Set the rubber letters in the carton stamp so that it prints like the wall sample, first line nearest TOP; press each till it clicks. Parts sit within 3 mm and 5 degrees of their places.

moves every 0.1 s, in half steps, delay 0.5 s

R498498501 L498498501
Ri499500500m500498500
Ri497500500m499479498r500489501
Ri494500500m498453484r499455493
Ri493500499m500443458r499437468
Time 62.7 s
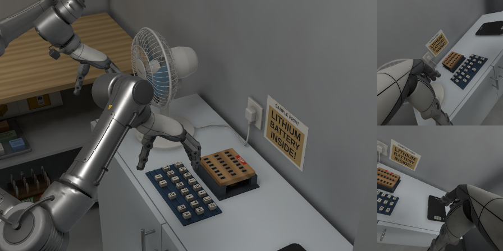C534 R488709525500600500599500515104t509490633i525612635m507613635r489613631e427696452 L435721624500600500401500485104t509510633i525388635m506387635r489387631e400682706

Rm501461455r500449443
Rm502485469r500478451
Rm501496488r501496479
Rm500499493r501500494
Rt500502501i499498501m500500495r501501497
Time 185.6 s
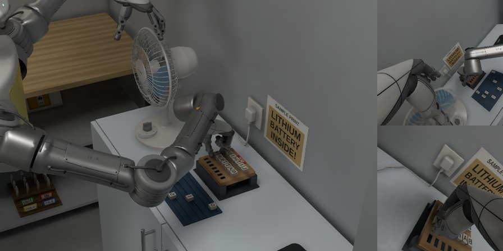C534 R524780630500600500590500544009t515532634i517565636m507548568r489546560e477731533 L465686642500600500401500485104t509510633i525388635m506387635r489387631e422656720

Rt499497499i499505500
R499492498t500501500i499505501
R499480498
R494476496t500503501
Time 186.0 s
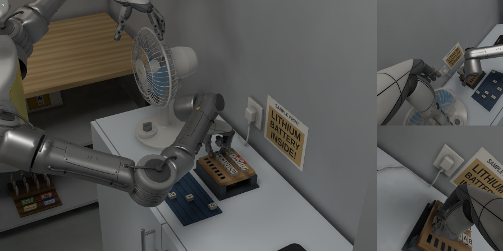C534 R524780630500600500590500544012t515529634i517567635m507548568r489546560e477731534 L465686642500600500401500485104t509510633i525388635m506387635r489387631e422656720

R484480491i500503501m500500501r500499501
R476488488i500500501m500499506r500498505e498508488
R474498486i500499500m500498508r500497507
R479506491m500497505r500498507
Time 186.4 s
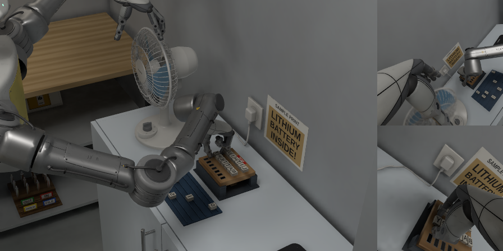C534 R524779629500600500590500544016t515527633i516570634m507548568r489546560e477730533 L465686642500600500401500485104t509510633i525388635m506387635r489387631e422656720

R490512495m499500505r500500506
R495516498m499501504
R497522497m500501504
R497524497
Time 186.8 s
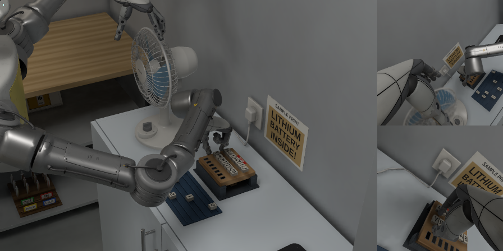C534 R521776628500600500590500544015t515529634i516573636m507548570r489545562e477730531 L465686642500600500401500485104t509510633i525388635m506387635r489387631e422656720

Rm500501501
Ri500500501
hold
hold
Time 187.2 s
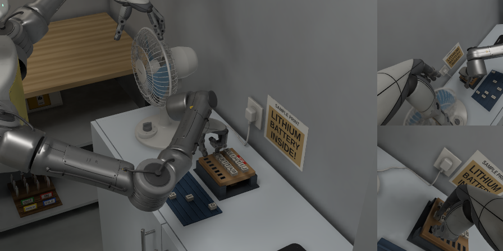C534 R519777627501600501590499544014t515529634i516572635m507546577r489544570e477731530 L465686641500600500401500485104t509510633i525388635m506387635r489387631e422656720

R491502486
R486486473
R476480449
R466482427i500499500e491500431
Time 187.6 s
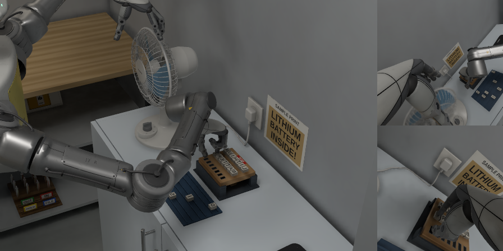C534 R519777627502600501590497544014t515529634i516572635m507547579r489544571e477731530 L465686641500600500401500485104t509510633i525388635m506387635r489387631e422656720

R460496417m500500501e482510419
R460510417501498502500e476514419
R463522420e472514421
R464532422e469514424
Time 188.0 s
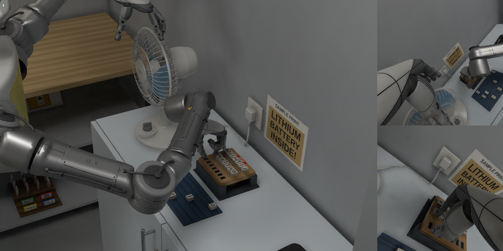C534 R517775622501600500590499544014t515529634i516573636m507547579r489544571e477730524 L466686642499600500401499485104t509510633i525388635m506387635r489387631e422656720

R467536429e466518434
R470538439
R479536457498498501500
R486530475
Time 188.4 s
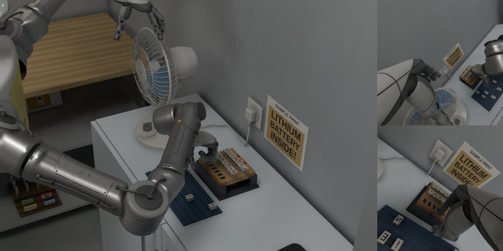C534 R510776607501600501589499545014t515529634i516572636m507547580r489544571e473732510 L465685641500600500401500485104t509510633i525388635m506387635r489387631e422656720

R494516489
hold
hold
hold
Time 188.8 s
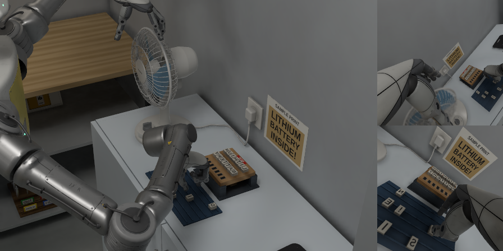C534 R503784593500600501589499545014t515529634i516572636m507547580r489544571e466735495 L465686641500600500401500485104t509510633i525388635m506387635r489387631e422656720

R498508501500502500500
R498518501
R497520499
R497514499
R497508499
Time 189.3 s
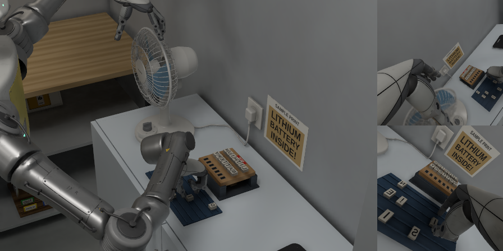C534 R502787591500600500589500546014t515529634i516572636m507547580r489544571e464737492 L465686641500600500401500485104t509510633i525388635m506387635r489387631e422656720

hold
hold
hold
Rt500504500i500495500
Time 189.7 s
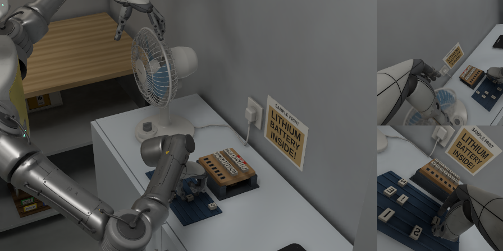C534 R502791591500600500589500545014t515529634i516572636m507547580r489544571e463739492 L465686641500600500401500485104t509510633i525388635m506387635r489387631e422656720

Rt501505500i500494500
Rt501505500i501493500
Rt501504500i501493500
Rt500503499i500495499
Rt501510497i502490496m500500498r500500498
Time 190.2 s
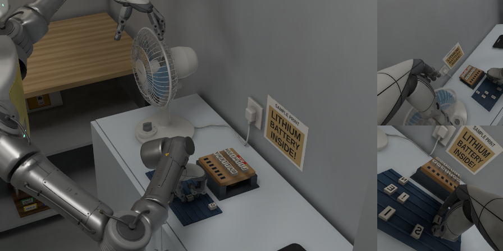C534 R502792591500600500589500545013t515530634i516571636m507547580r489544571e463739492 L465686641500600500401500485104t509510633i525388635m506387635r489387631e422656720

Rt502516495i503484494m500500496r500500497
Rt502518494i503484494r500500497
R501486502t502518494i502483494m500500497r500500497
R505464502t502517495m500500497r500500497
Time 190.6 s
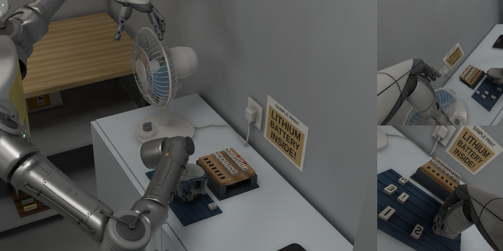C534 R502792591500600500589500545007t516533635i517566637m507547580r489544571e463739492 L465686641500600500401500485104t509510633i525388635m506387635r489387631e422656720

R517446506t501517495m500500497r500500497
R534436515t502517495m500500497r500501497
R552440525t502517494m500500497r500501497
R567452530t502517494m500500497r500501497e529476543
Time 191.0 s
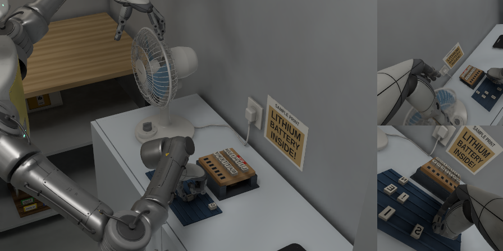C534 R502791591500600500589500545005t516535634i518565635m507547576r489544568e463739492 L465686641500600500401500485104t509510633i525388635m506387635r489387631e422656720

R571468531t502517494m500500497e525486548
R570482531t502517495m500500497r500501498e522490547
R557494526t502517495m500501497e516496543
R539508517t502517495r500501499
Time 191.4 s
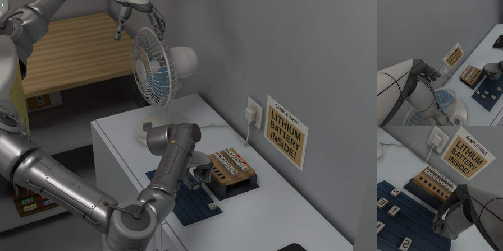C534 R508780593500600500589500545005t516535634i517565635m507548573r489545564e467733494 L465686641500600500401500485104t509510633i525388635m506387635r489387631e422656720

R521510509t502517495
R507506502t502517495
Rt502517494
Rt502517494
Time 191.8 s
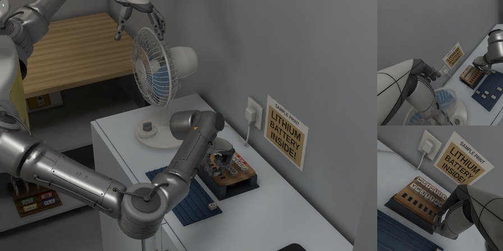C534 R523775600499600500589501545005t516535634i517565635m507548569r489546561e473728504 L465686641500600500401500485104t509510633i525388635m506387635r489387631e422656720

Rt502517494
R497502499t502517495
R497510499t502517495
R497514499t502517495
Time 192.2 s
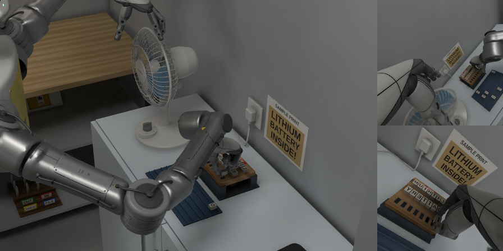C534 R527776602500600500589500545006t516535634i517565635m507549568r489546560e474729508 L465686641500600500401500485104t509510633i525388635m506387635r489387631e422655720

R497512499t502518494
R497508499t502518494
R497506499t502518494
R497504499t502517495
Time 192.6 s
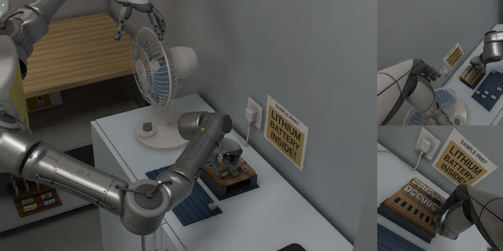C534 R527777602500600500589500545006t516534634i517565635m507549568r489546560e474729508 L465686641500600500401500485104t509510633i525388635m506387635r489387631e422655720

Rt502517495
Rt502518494
Rt502518494
Rt502518494
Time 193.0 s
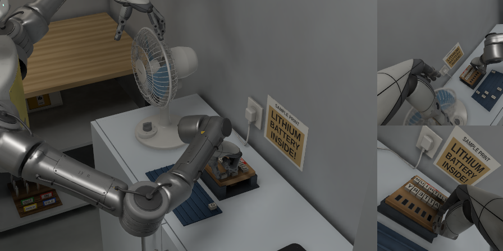C534 R527780602500600500589500545006t516535634i517565635m507549568r489546560e473730508 L465686641500600500401500485104t509510633i525388635m506387635r489387631e422656720

Rt501509498i501491498
Rt500499500i500499500
Ri500501500
hold
Rt500500499i500501500
Ri500502500
Rt499496500i499506500m500500501r500500501
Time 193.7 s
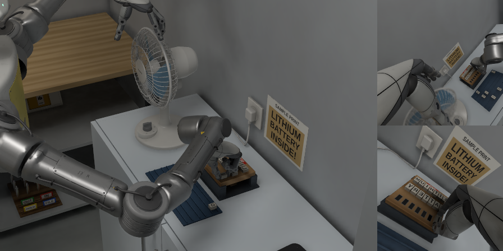C534 R527780602500600500589499545006t516534634i517565636m507549568r489546560e473731508 L465686641500600500401500485104t509510633i525388635m506387635r489387631e422656720

Rt499496500i499508500m500500502r500498505
Ri499508500m500499508r500497507
Rt500500501i499508500m500499505r500498507
R500494500t500501500i499508501m499499507r500499506
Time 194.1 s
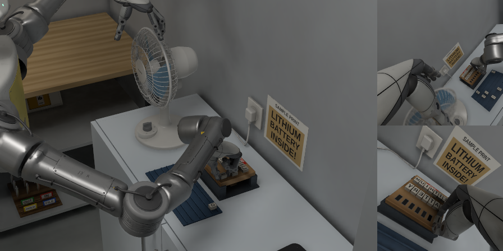C534 R527780602500600500589499545009t515532634i517566635m507549567r489546560e473731508 L465686641500600500401500485104t509510633i525388635m506387635r489387631e422656720

R500482500t500501500m499500506
R495476498i499508502
R486478492r500500501
R477486490i500500501m500500501
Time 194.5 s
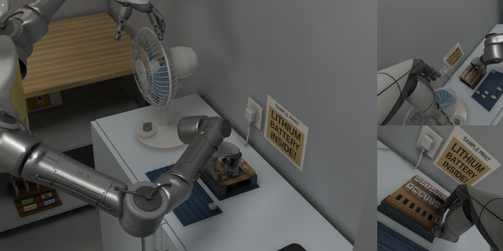C534 R527780602500600500589500545014t515528634i517569634m507547573r489544566e473731508 L465686641500600500401500485104t509510633i525388635m506387635r489387631e422656720

R474496488i500495499m500500501
R479504491
R490512497i500496499
R497516499i500498500
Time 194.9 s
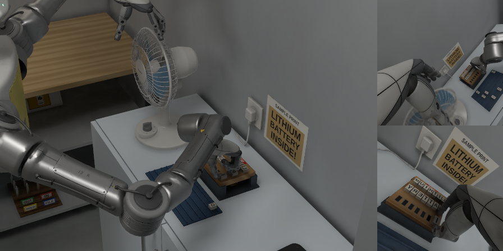C534 R526777601500600500589500545017t515529634i516577636m507547579r489543571e473729507 L465686641500600500401500485104t509510633i525388635m506387635r489387631e422656720

R497520499
R497522499
R497522497
hold
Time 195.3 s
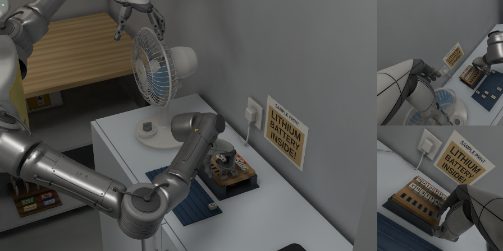C534 R522776600501600500589499545016t515529634i516574635m507547580r489543571e472729504 L465686641500600500401500485104t509510633i525388635m506387635r489387631e422655720

hold
R487500505i500500501e502506512
R476480516
R458464537
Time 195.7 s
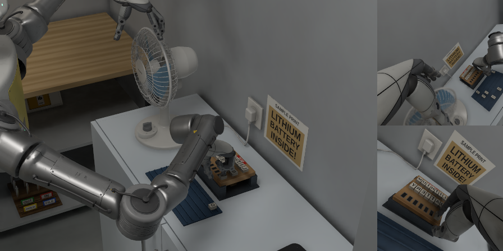C534 R523777600502600501589498545015t515529634i516572635m507547580r489543571e472730504 L465686641500600500401500485104t509510633i525388635m506387635r489387631e422656720

R445456553
R433470561
R430490565
R434516563e503524559
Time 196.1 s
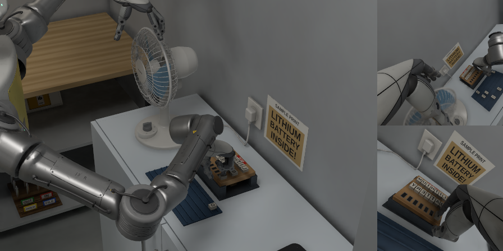C534 R522777600502600501589498545015t515529634i516573635m507547580r489543571e472730504 L465686641500600500401500485104t509510633i525388635m506387635r489387631e422656720

R442538556
R454556541
R469564527
R483556513
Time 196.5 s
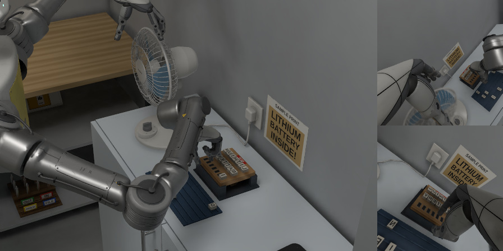C534 R509770612501600500589499545015t515529634i516572636m507547580r489543571e476728515 L465686641500600500401500485104t509510633i525388635m506387635r489387631e422656720

R493540503
R496520500
hold
hold
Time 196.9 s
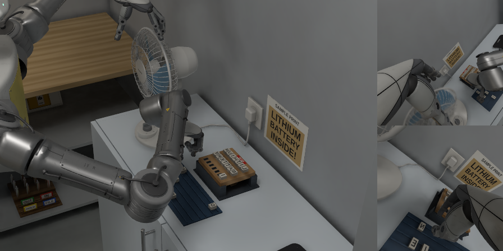C534 R499778622500600500589500545015t515529634i516572636m507547580r489543571e475734523 L465686642500600500401500485104t509510633i525388635m506387635r489387631e422655720

hold
R499510496e495512498
R499520496e491518499
R499518498
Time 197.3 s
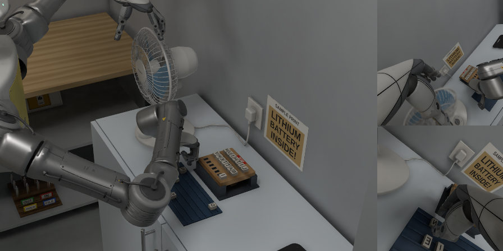C534 R497787624500600500589500545015t515529634i516572636m507547580r489543571e473738525 L465686642500600500401500485104t509510633i525388635m506387635r489387631e422655720

R499512498
hold
hold
hold
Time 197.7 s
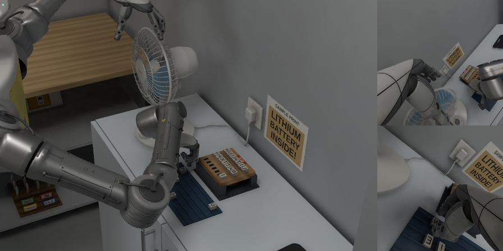C534 R497789624500600500589500545015t515529634i516572636m507547580r489543571e473739524 L465686642500600500401500485104t509510633i525388635m506387635r489387631e422655720

Rt500503500i500495500
Rt501504500i501494500
Rt501504500i501493499
Rt501504500i501493499
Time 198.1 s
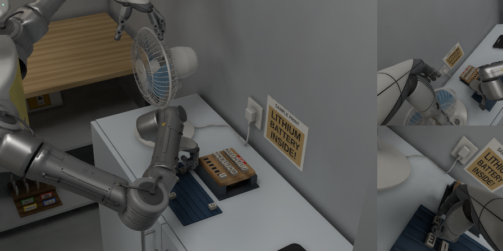C534 R497791624500600500589500545015t515529634i516572636m507547580r489543571e472741524 L465686642500600500401500485104t509510633i525388635m506387635r489387631e422655720

Rt500499500i500498500
Rt500506498i500494498m500500499r500500499
Rt501513496i501488496m500500496r500500497
Rt502518495i503484494
R499484498t501516495m500500497r500500497
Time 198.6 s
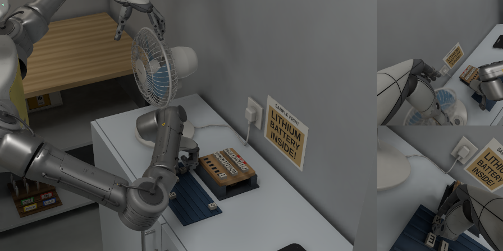C534 R497791624500600500589500545008t516532634i517566636m507547580r489543571e472741524 L465686642500600500401500485104t509510633i525388635m506387635r489387631e422655720

R499460498t501516495m500500497r500500497
R504432494t501516495m500500497r500500497
R514408491t501516495m500500497r500500497e519456495
R528406479t501516495m500500497r500501497e518452487
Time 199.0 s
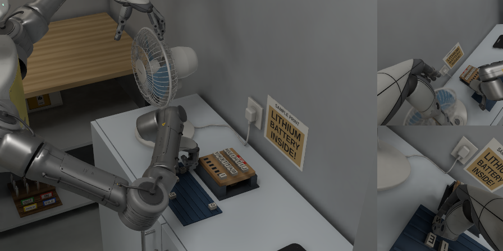C534 R497791624500600500589500545006t516534634i517564635m507547577r489543569e472741524 L465686642500600500401500485104t509510633i525388635m506387635r489387631e422655720

R547416467t501516495m500500497r500501497e516452475
R567444456t501516495m500500497e509462467
R578480447t501516495m500500497r500501498e499484462
R579512444t501516495m500501497
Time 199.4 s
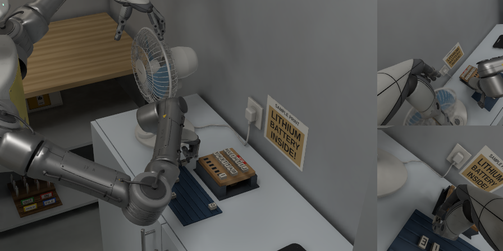C534 R499778623500600500589499545006t516534634i518564635m507548573r489543565e475734523 L465686642500600500401500485104t509510633i525388635m506387635r489387631e422655720

R571534450500498500500t501516495r500501499
R554542462t502516495r500502499
R533540475t502516495
R516528485t502516495
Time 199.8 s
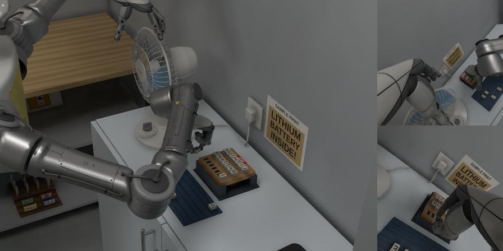C534 R510766616500600500589500545006t516534634i518564635m507548570r489544562e477727519 L465686642500600500401500485104t509510633i525388635m506387635r489387631e422656720

Rt502516495
Rt502516495
hold
hold
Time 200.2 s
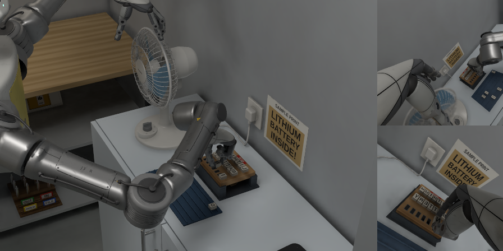C534 R525775606499600500589501546006t516534634i518564635m507549568r489547560e475729511 L465686641500600500401500485104t509510633i525388635m506387635r489387631e422656720

R498506501500506500500
R498514501502510499500
R498514501
R497510499500502500500
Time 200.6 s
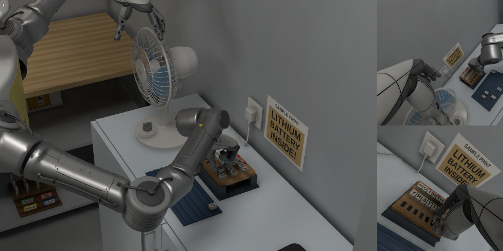C534 R525776606500600500589500546006t516534634i518564635m507549568r489547560e474729511 L465686641500600500401500485104t509510633i525388635m506387635r489387631e422656720

R497506499
R497506499
hold
hold
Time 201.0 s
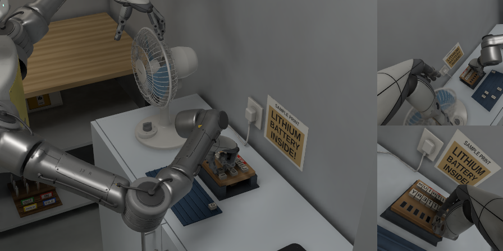C534 R525779606500600501591500542006t516534634i518564635m507549568r489547560e474731512 L465686641500600500401500485104t509510633i525388635m506387635r489387631e422656720

Rt502512497i501488496
Rt500504499i500496499
Rt500500499i500501500
Rt500500499
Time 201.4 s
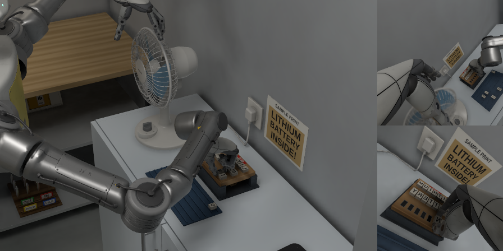C534 R525779606500600501591500542007t516534634i518564635m507549568r489547560e474731512 L465686641500600500401500485104t509510633i525388635m506387635r489387631e422656720

Ri500501500
Rt500500501i500502500
Rt500498500i500504500
Rt500498500i500505500
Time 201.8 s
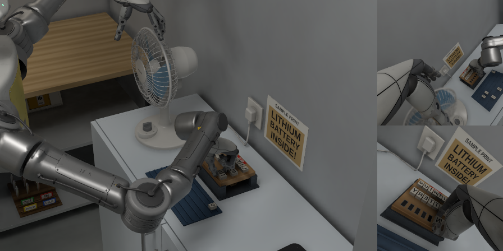C534 R525780606500600500591500542009t516532634i518564635m507549568r489547560e474731512 L465686641500600500401500485104t509510633i525388635m506387635r489387631e422656720

Ri500505501
Rt500500499i500505501
R500498500t500501500
R500488500i499505501
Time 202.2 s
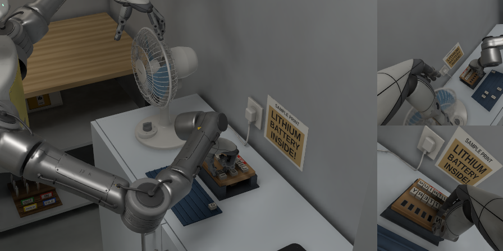C534 R525780606500600500591500542011t515531634i518566635m507549568r489547560e474731512 L465686641500600500401500485104t509510633i525388635m506387635r489387631e422656720

R497478499
R490476495i499504501
R479484491m500499503r500499502
R474494488t500499500m500499506r500497506
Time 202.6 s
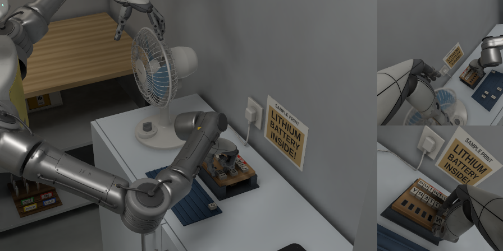C534 R525780606500600500591500542012t515530633i518567634m507549568r489547560e474731512 L465686641500600500401500485104t509510633i525388635m506387635r489387631e422656720

R474500488m500500506r500497507e492512490
R483508494i499499500m500500503r500498507
R493514498i499499500m500500502r500500505
R497520499m500500502r500500503
